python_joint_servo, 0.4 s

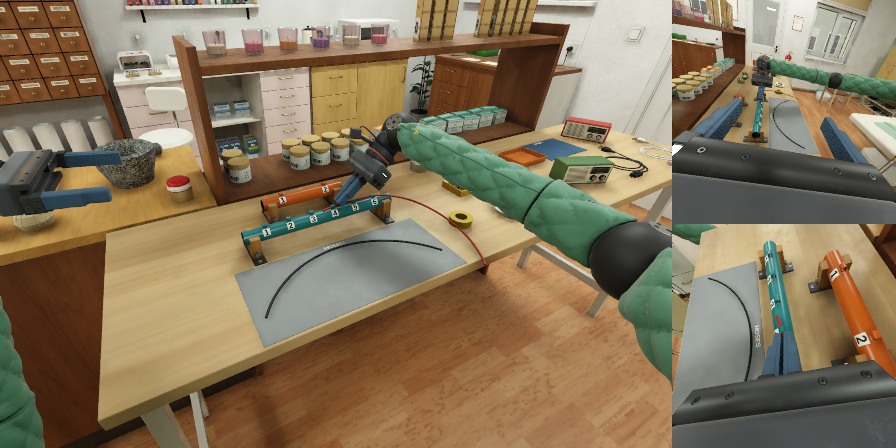R joints 81 7 -77 64 -56 86 -79, 822 226 930, -52 53 -67, 71 71 1, 2. L joints 10 32 50 131 -70 89 -24, 489 498 1111, 61 -79 -7, -79 -61 -5, 110. Torso joints 562. Camera 146 31 1339, 79 24 -56, 29 -96 0
right.servo_j([1.408, 0.124, -1.347, 1.111, -0.986, 1.507, -1.386])
right.gripper.move(0.002)
left.servo_j([0.174, 0.553, 0.876, 2.281, -1.227, 1.553, -0.416])
left.gripper.move(0.110)
torso.move(0.562)

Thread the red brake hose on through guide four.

right.servo_j([1.407, 0.122, -1.347, 1.118, -0.987, 1.503, -1.379])
right.gripper.move(0.000)
